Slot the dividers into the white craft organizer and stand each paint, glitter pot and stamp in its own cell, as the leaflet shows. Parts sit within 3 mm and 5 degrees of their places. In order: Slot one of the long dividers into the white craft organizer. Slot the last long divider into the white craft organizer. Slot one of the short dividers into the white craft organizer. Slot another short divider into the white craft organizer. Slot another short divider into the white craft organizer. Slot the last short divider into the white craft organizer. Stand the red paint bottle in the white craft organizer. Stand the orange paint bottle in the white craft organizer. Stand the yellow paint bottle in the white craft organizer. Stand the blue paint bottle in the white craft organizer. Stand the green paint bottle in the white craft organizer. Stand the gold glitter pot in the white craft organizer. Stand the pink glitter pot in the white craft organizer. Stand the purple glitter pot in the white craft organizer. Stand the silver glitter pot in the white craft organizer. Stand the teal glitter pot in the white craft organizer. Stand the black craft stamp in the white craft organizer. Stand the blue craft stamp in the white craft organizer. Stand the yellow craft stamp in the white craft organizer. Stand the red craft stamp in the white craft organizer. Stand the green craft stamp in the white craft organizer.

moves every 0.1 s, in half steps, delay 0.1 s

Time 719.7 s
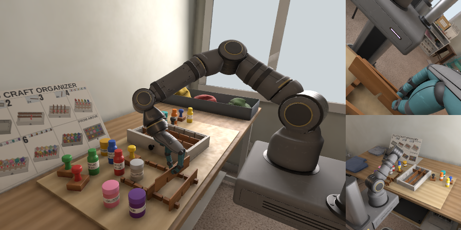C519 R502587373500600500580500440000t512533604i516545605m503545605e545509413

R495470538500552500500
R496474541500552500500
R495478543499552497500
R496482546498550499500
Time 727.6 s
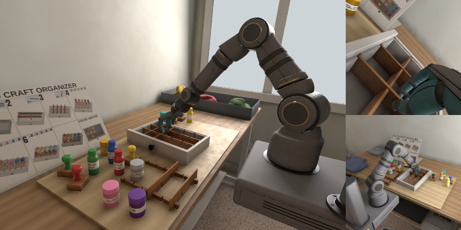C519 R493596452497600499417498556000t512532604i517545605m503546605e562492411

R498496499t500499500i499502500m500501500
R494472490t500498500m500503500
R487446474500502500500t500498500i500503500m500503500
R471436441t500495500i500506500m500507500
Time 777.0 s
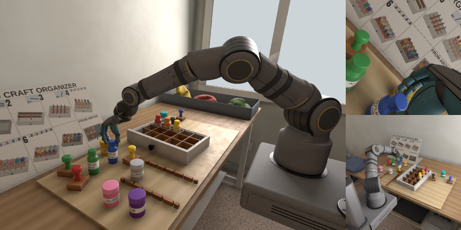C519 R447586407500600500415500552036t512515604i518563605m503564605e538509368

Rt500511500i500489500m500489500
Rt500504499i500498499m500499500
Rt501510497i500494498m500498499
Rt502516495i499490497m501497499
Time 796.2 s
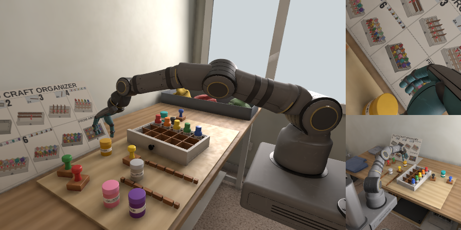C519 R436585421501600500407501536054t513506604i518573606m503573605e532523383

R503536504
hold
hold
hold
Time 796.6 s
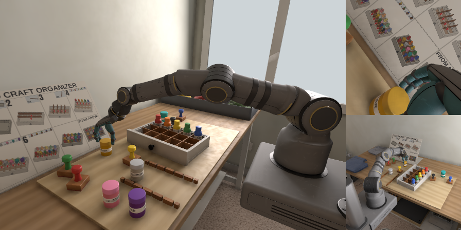C519 R436592421501600500407501536054t513506604i518573606m503573605e531526383

hold
Rt500504500i500498500m500497500
R500498500t500510500i500492500m500492500
Rt500511500i500489500m500488500
Rt500505500i500494500m500495500
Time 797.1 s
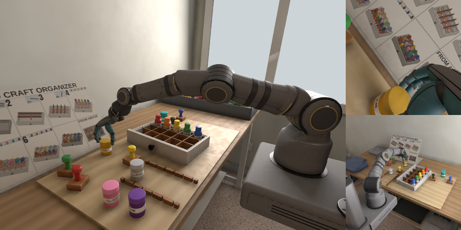C519 R436592421501600500407501536047t513510604i518570606m503570605e531526383

Rt500498500i499499500m500495500
Rt501506499i499495499m500499500
Rt501514498i499491498m500497499
Rt501521496i500487498m500496499
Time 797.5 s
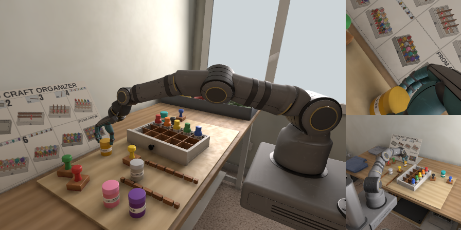C519 R436592421501600500407501536039t513512604i518565606m503563605e531527383

R502494501i500488498
R504466505t501520496i500486498m501494499e503486490
R510436510i499486497e507466490
R528414531
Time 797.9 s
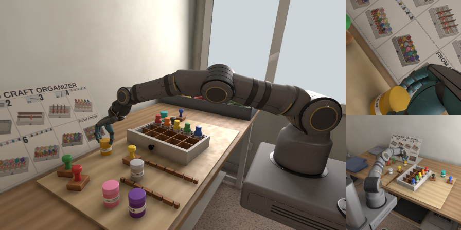C519 R436591421501600500407501536037t512515604i518564606m503563605e531526383

R552414555
R573428580
R587446595500500500500
R594466603
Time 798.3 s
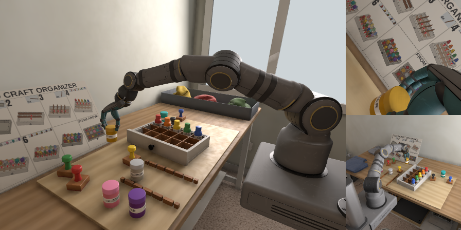C519 R442579428500600500407500536036t512514604i518564605m504563605e535515384

R597478607
R598488608
R598492608
R598500605
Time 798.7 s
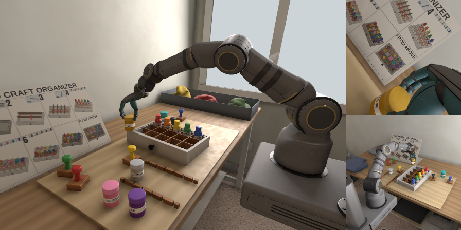C519 R457574445500600500407500536036t512514604i518564605m504563605e541506391

R593506601e532488549
R576516582
R556522560
R531520535
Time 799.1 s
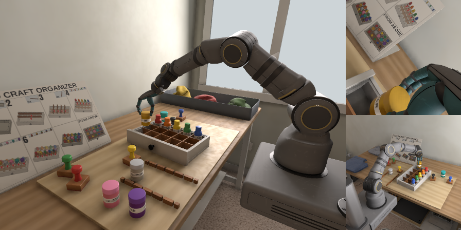C519 R472575461500600500407500536036t512514604i518564605m504563605e547503399

R516512518t503520495m500494498
hold
hold
hold
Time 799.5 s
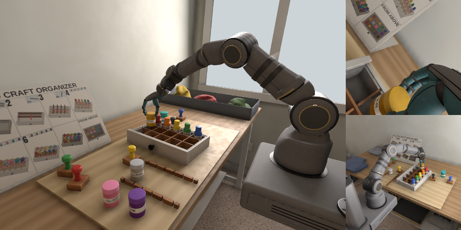C519 R476577465500600500407500536036t513515604i518564605m503563605e548503402

R503512499
R503526499501500503500
R503544499
R501556498
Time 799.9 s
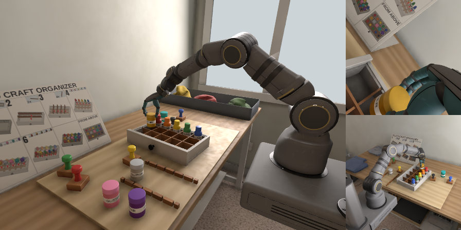C519 R476579465500600500407500536036t513515604i518564605m503563605e548504402

R502556501
R500546500
R502532501t501519496
R500518500
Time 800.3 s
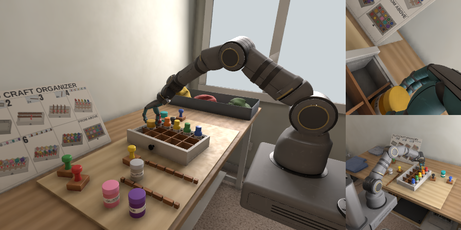C519 R476588465499600500407499536036t513515604i518564605m503563605e547506404

R500510500
hold
hold
hold
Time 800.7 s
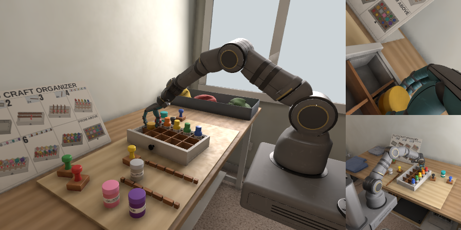C519 R476590465499600500407499536037t513514604i518564605m503563605e547507405

hold
hold
R500500500
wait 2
Rt500510498i500493499m500497499
Rt501500500i500500501m500499500
R500500500500498500500t500499500i500501500m500501500
Rt500499500i500501500m500502500
Rt500499500i500502499m500503500
R499496497500498500500t500498500i500503500m500503500
R498476487500500500500t500492500i500507500m500507500
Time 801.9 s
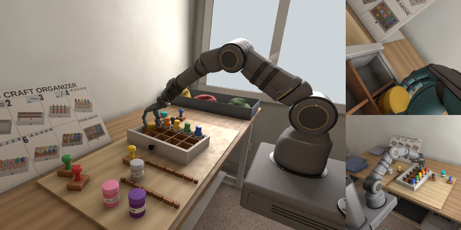C519 R476590465499600500407499536042t513512604i518566605m503566605e547508405

R496456470500502500500t500494500
R490452435500500500500m500505500
R486460399500498500500
R484474375500496500500
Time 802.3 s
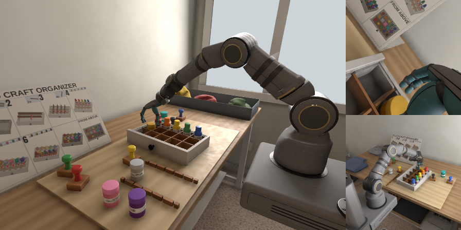C519 R475585459499600500407499536054t513506604i518573606m503572605e548504402

R481484362500494500500
R480492360499494497500e509462425
R480496360499492497500e507470424
R480498360
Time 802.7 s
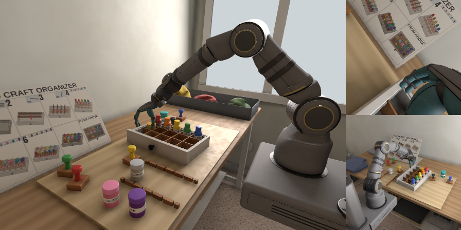C519 R472582437499600501406499533054t513506604i518573606m503573605e550496391

R481498358498492499500
R481498358
R480500360500492500500
R479500359500492500500
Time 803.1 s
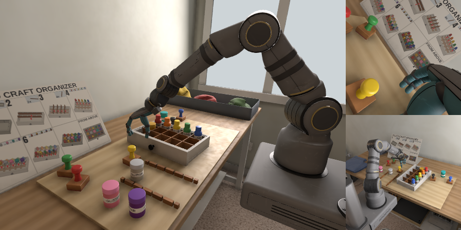C519 R469582415500600500404500530054t513506604i518573606m503573605e551492379

R480500360
R480500360498494499500
R480500360498494499500
R480500360500492500500
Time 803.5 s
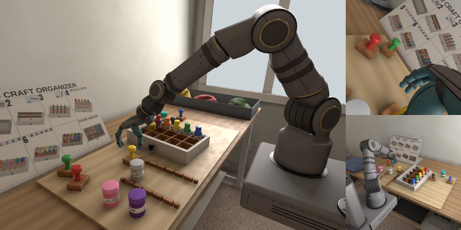C519 R465582392500600500403500526054t513506604i518573606m503573605e552492367

R479500359500492500500
R480500360500492500500e511532408
R483500368
R485500389500496500500
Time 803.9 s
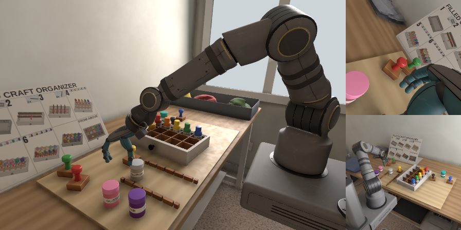C519 R462582370500600500402500522054t513506604i518573606m503573605e554495353

R489500415500496500500
R494500449
hold
hold
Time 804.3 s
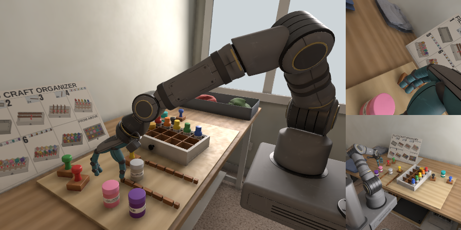C519 R460582356500600500402500520054t513506604i518573606m503573605e555499343

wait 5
R500498504
hold
hold
R499498502
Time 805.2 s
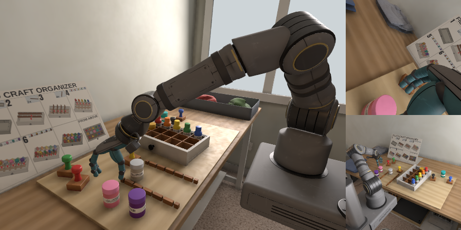C519 R460582356500600500402500520054t513506604i518573606m503573605e555500343

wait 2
R503522504
R502544505
R502558505
R501554503
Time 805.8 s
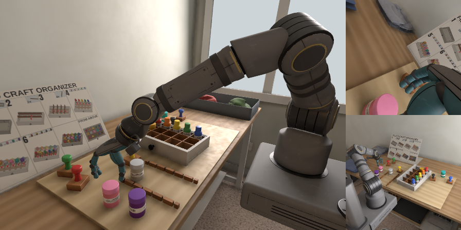C519 R460585356500600500402500520054t513506604i518573606m503573605e554500343

R501536503
hold
hold
hold
